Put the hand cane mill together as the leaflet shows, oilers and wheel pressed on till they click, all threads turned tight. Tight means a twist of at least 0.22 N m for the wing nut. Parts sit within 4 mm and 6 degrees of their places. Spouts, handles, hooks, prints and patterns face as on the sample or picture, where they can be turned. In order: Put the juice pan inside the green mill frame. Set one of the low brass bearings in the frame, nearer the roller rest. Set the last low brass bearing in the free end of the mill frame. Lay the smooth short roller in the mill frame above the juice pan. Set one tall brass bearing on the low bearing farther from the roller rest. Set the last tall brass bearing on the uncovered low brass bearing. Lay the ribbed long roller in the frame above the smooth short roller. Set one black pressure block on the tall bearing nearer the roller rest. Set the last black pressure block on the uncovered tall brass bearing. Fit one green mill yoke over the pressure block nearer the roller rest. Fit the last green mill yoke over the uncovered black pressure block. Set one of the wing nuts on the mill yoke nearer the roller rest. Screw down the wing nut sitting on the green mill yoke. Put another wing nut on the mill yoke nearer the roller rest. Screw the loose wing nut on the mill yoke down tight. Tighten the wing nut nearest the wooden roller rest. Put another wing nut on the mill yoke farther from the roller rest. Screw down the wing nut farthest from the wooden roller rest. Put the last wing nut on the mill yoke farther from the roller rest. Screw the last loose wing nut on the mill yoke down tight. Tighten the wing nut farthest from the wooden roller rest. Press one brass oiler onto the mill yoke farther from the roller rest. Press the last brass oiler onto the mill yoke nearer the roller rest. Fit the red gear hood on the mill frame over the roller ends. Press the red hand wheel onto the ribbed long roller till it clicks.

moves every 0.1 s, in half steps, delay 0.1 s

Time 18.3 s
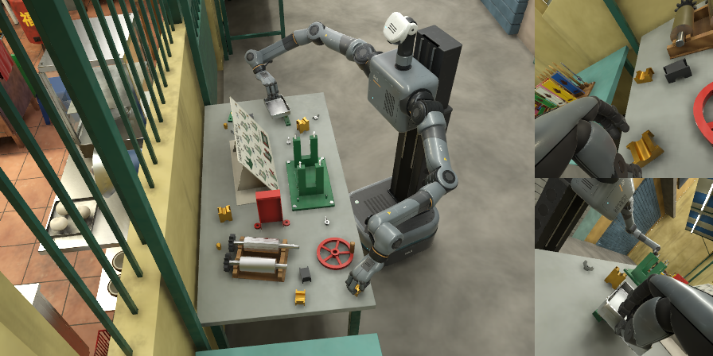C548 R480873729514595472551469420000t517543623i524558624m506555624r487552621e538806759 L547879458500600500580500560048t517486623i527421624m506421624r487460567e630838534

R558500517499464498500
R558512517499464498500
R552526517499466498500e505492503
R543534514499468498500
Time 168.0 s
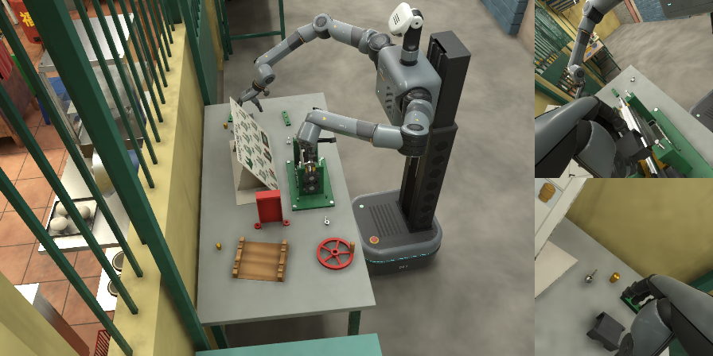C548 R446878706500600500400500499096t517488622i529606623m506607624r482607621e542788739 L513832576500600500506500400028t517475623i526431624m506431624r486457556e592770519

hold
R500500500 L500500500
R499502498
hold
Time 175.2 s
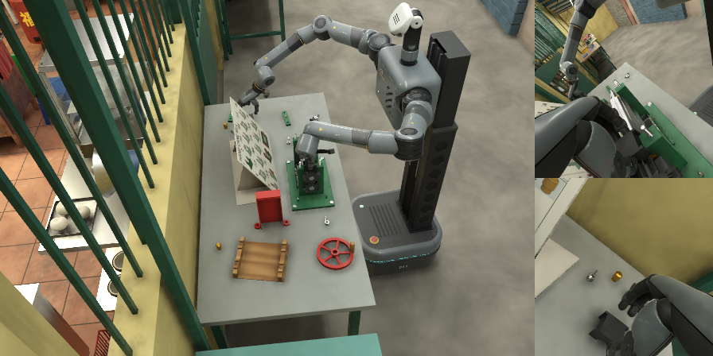C548 R446880706500600500400500499049t517515623i527579624m506580624r487540567e541789738 L513844576501600501503501400028t516475623i526431624m506431625r486457556e589773519

R500502500
R500502500
R500502500
R502502499
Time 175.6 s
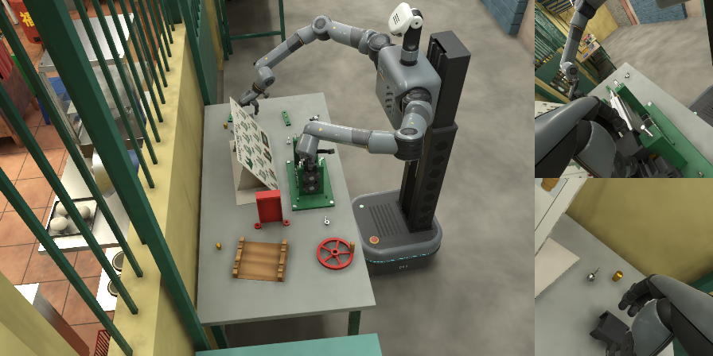C548 R445881706500600500400500499050t517514623i527580624m506580624r487540567e541790738 L513844576501600501503501400028t516475623i526431624m506431625r486457556e589773519

R502506499
R502510499
R500516500
R500518500e492504491
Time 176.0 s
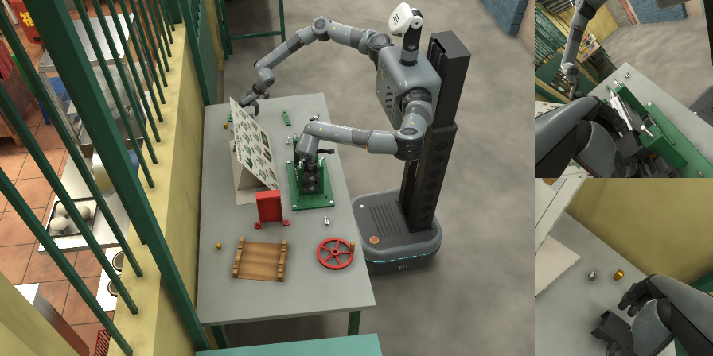C548 R445883706500600500400500499050t517514623i527580624m506580624r487540567e540791737 L513844576501600501503501400028t516475623i526431624m506431625r486457556e589773519

R500516500
R500510500500500503500
hold
hold
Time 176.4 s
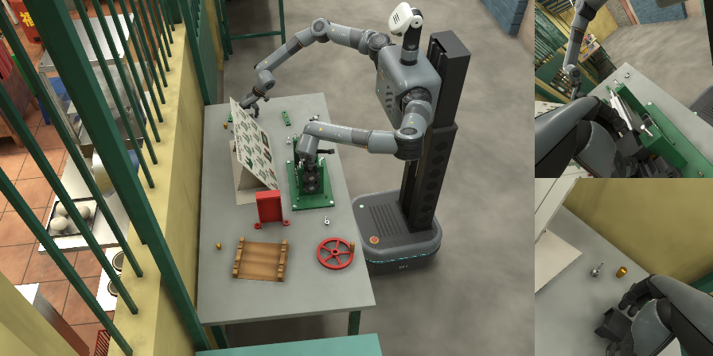C548 R445886706499600500400499499050t517514623i527580624m506580624r487540567e539792736 L513844575501600501503501400028t517475623i526431624m506431625r486457556e589773519

hold
Rt500505500i500495500m500495500 L501500502t503484496i499509498m500508497
Lt500501500i500501500m500501500
Rt500505500i500495500m500495500 Li500499500m500499500
Rt500504500i500496500m500496500 Lt500501500i500498500m500498500
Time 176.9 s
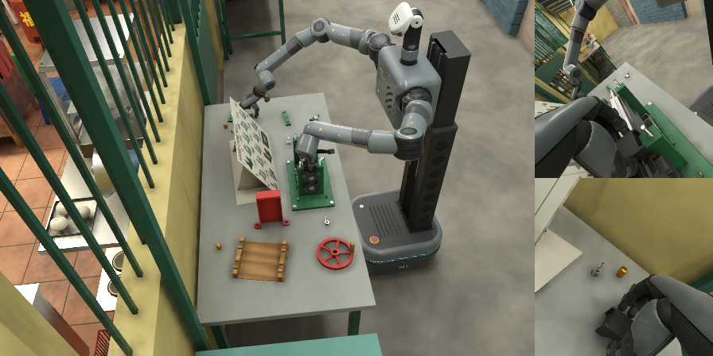C548 R445886706499600500400499499041t517518624i526575624m506576624r487540567e539792736 L513844576501600501503501400030t516478623i526430625m506430625r486457556e589773519

Rt500504500i500496500m500496500 Lt500501500i500498500m500498500
Rt500504500i500496500m500496500 Lt500502500i500497500m500497500
Rt500504500i500496500m500496500 Lt500509500i501492500m500492500r500502504
Rt500504500i500501500m500496500 Lt501510500i501494500m500494500r500503506
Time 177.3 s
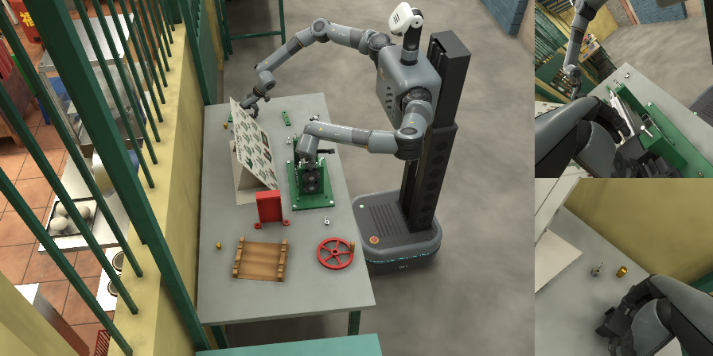C548 R445886706499600500400499499033t517522624i526571625m506571624r487540567e539792736 L513844576501600501503501400035t516479623i526427625m506427625r486457556e589773519

Rt500505499i500498500m500498500r500500499 Lr500502507
Rt501517496i499492498m500493498r500500497 Lt501505500r500501506
Rt503528491i499486496m500488495 Lt501502500r500500504
Rt503531489i499485496m500485494r500500497
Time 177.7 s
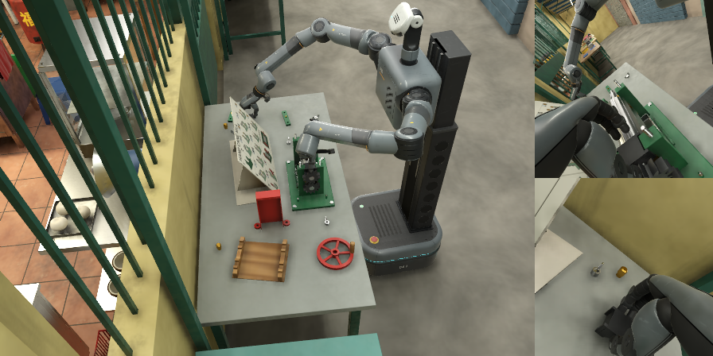C548 R445886706499600500400499499029t517524623i526570624m506570624r487540565e539792736 L513844576501600501503501400049t517488623i526422625m506422625r487460565e589773519

R500496500t504531489i499484496m500484494r500500497 L500496500t501499501r500500501
R502490499r500500497 L502486499r500500501
R506474495500504500500r500500497 L503472497t500497500
R514452489500508500500r500500497 L508456494500496500500
